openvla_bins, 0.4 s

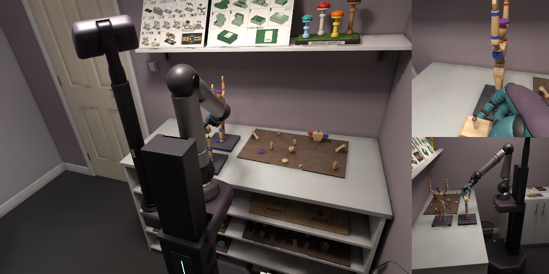R -5 -54 1348, -51 59 63, 40 -49 78, 16, tips 15 25 124, 15 66 125, 7 45 63, -10 43 56, -22 42 50. Base. Camera 859, -10 -86 -50

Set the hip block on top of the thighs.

129 136 134 127 126 129 0 128 128 128 128 128 128 128 128 128 128 128 128 128 128 128 128 128 128
